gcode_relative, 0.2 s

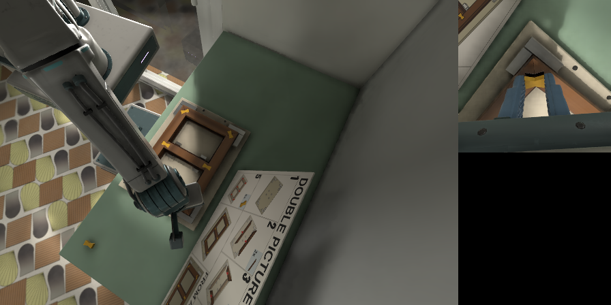R 501 -235 900, 0 0 -100, -78 -63 0, 23. Base. Camera 639 -255 1522, -14 30 -94, 92 40 -1

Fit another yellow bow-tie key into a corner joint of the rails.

G91 G1 X0.5 Y-0.9 Z-4.9 A0.0 B0.0 C0.0 S0.0
